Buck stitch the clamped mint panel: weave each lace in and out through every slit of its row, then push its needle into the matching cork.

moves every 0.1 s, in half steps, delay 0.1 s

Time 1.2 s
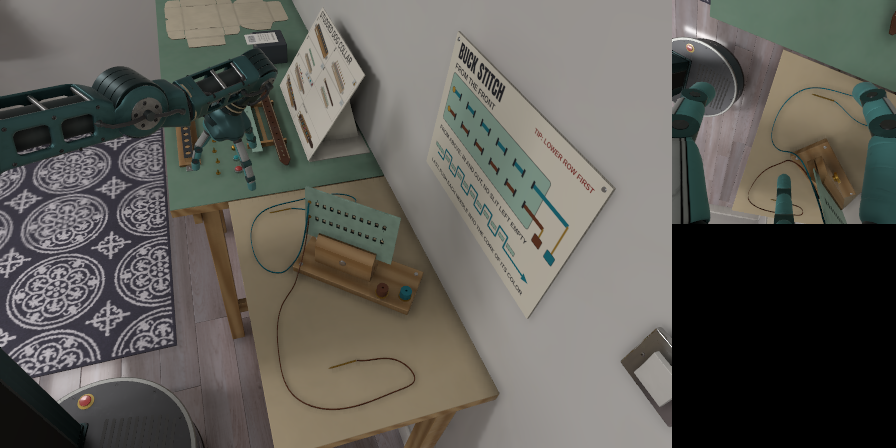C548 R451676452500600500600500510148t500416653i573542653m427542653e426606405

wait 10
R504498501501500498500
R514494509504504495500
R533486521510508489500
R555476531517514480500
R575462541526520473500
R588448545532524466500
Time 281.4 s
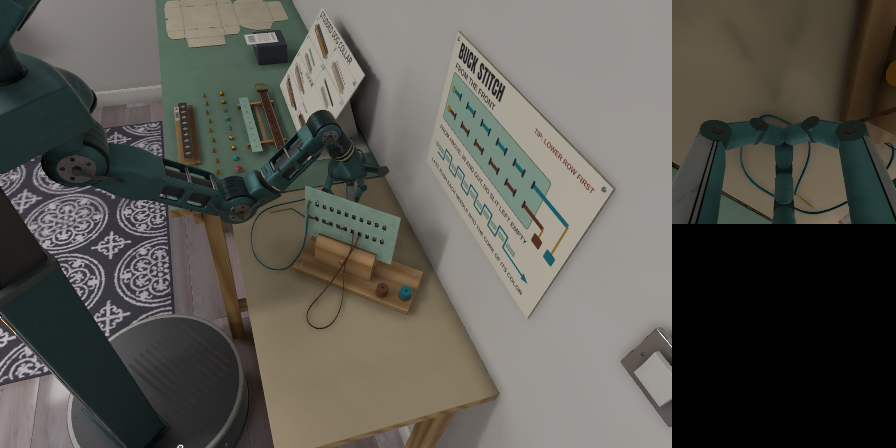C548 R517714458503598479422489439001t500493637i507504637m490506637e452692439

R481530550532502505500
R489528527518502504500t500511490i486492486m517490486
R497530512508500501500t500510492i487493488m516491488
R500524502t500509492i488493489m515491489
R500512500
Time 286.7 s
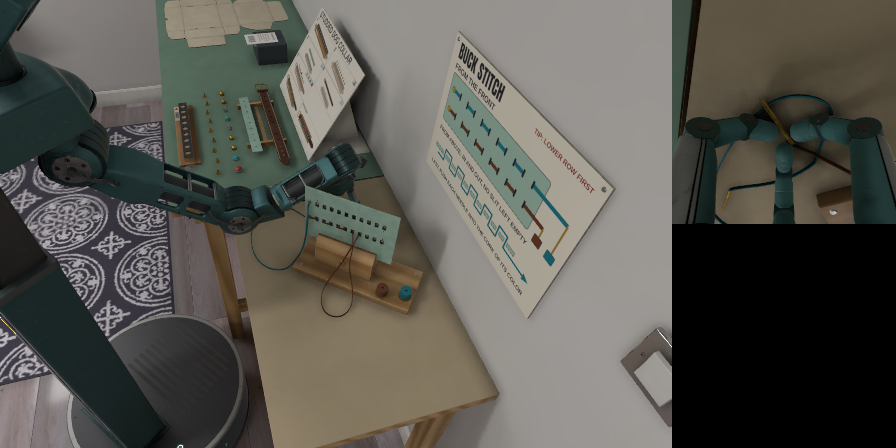C548 R510723463500600500518500402016t500484636i514508636m486508636e455692431

hold
R498504498t500504500i496498500m504498500
hold
Rt500504500i496498500
Rt500504500i496498500m504498500
Rt500504501i496498501m504498501
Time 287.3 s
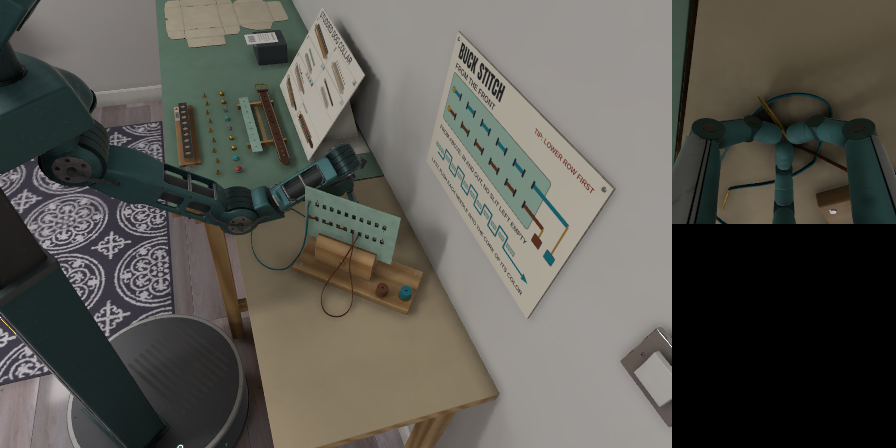C548 R510723463500600500518500402007t500488636i510506636m490506636e455692430

Rt500504501i496498501
Rt500504500i501500500m504498500
Rt500501499i499499499m501499499
Rt500503497i494497496m505497496
hold
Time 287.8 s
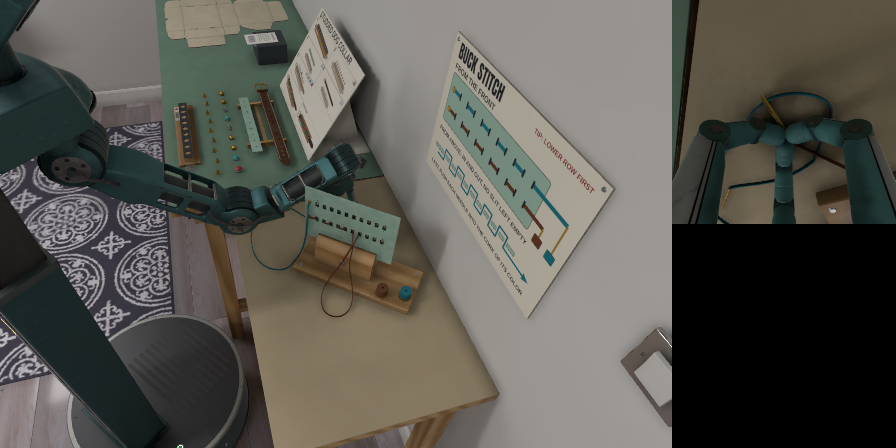C548 R510723463500600500518500402002t500492637i510506637m492505637e455692430

R500498500t500503498
R500484500
R508472505498498500500
R521470510492494497500t500504497i493496496m506497496
R537474514483488494500
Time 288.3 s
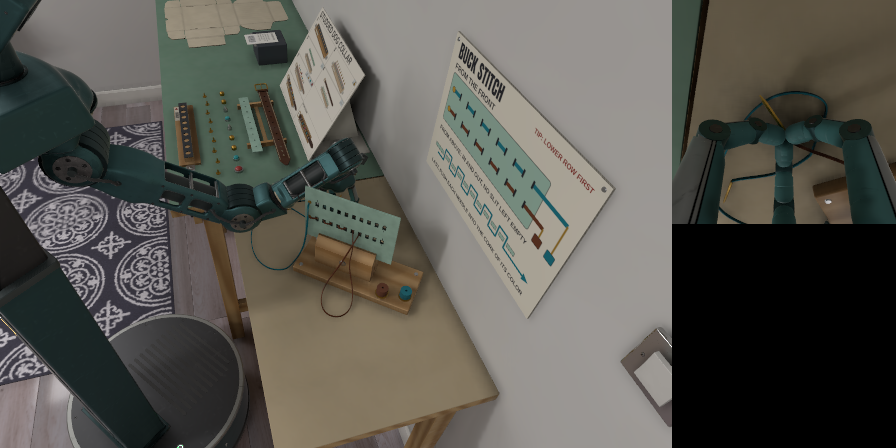C548 R511719463500600499519499402002t500492636i509505637m492505637e456690431

R550476517475480489500t500505496i492495494m507496494
R554476518469470487500
R553478514464462482500i490494493m508495493
R548482507462456480500t500506496m509495493
R540488500464452482500t500507495i489494492m510494492
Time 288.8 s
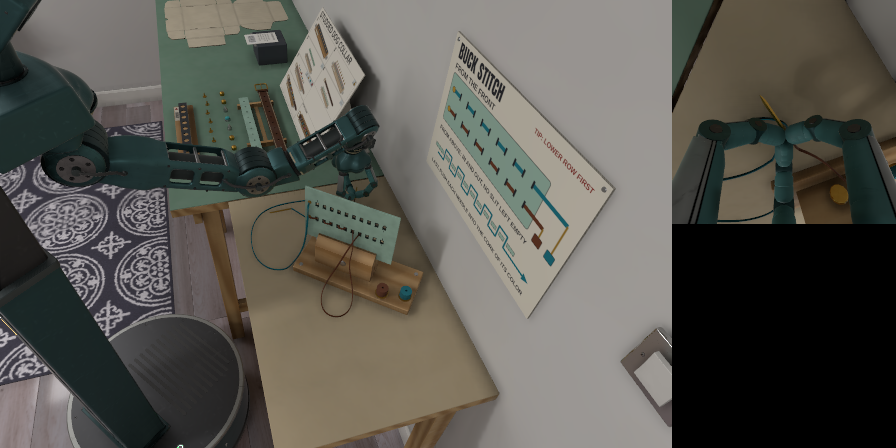C548 R525713466515595474541470414002t500492636i509505637m492504637e464672441

R537492494465450484500
R535494492465448486500t500507494i488493491m511494491
R533496489465446488500
R531498489467446490500t500508494i486492490m512493490
R530498487469446493500t500509493i486492489m513493489
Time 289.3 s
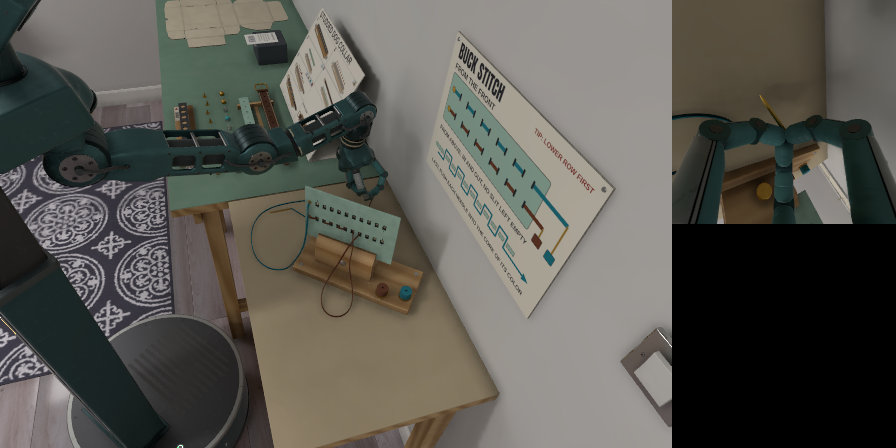C548 R535711463543581460568442455002t500493636i509505637m492504637e464663450

R528496487466446496500
R524494484466446500500t500510492i484491488m514492488
R524492484465448504500t500508494i487492490m512493490
R520492484465448508500t500506496i490494493m508495493
R518490484465448510500t500503498i493496496m505497496
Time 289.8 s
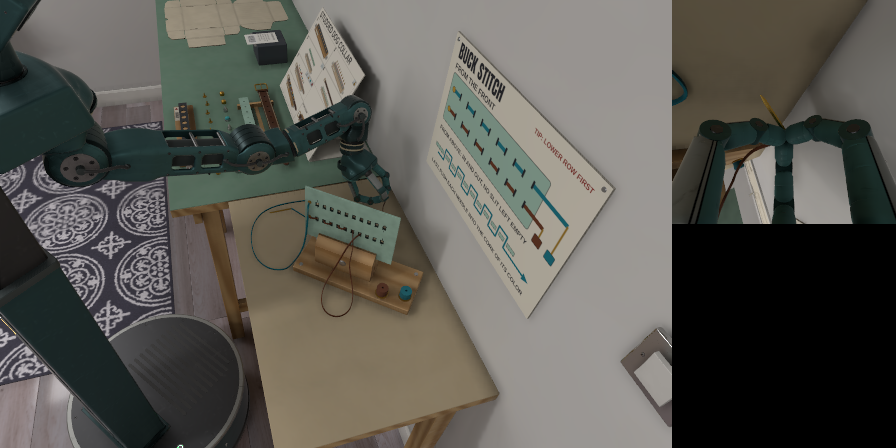C548 R543709459563569463576437511000t500493636i509505637m493504637e462665452

R514490481462450514500
R510486481462454518500
R506484479461454522500
R505482476461456524500
R501480472461460528500
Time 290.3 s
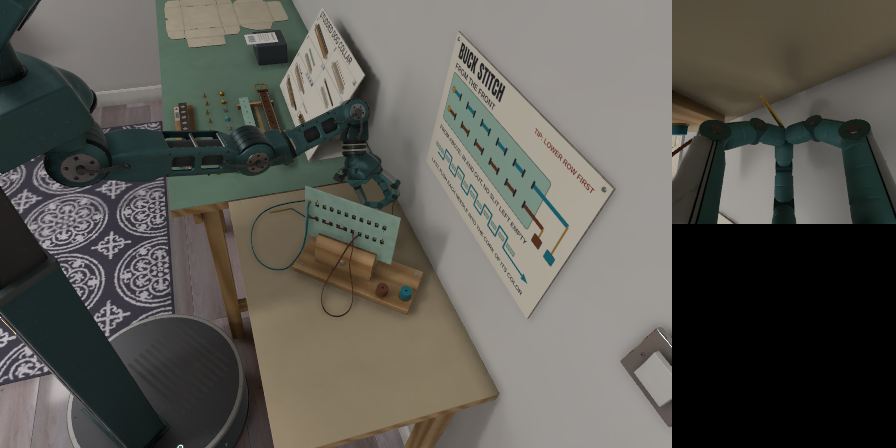C548 R546706454566568470568462563000t500493636i509505637m493504637e462666452

R497478470461462530500
R491476467460464534500
R488476465462468538500
R486474462462470540500
R484474458461472542500
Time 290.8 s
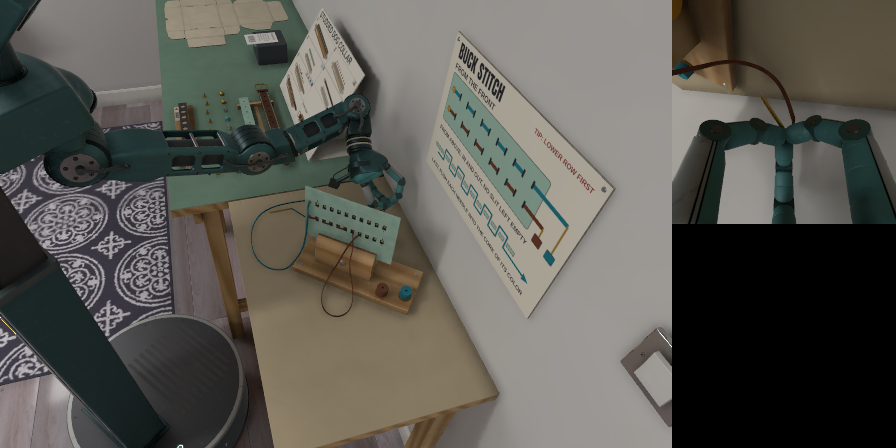C548 R544700445554576465546508588000t500493636i509505637m493504637e463665452

R480476458463474544500
R476478457465476547500
R474484457465478549500
R474488457466478551500
R476496459468478551500
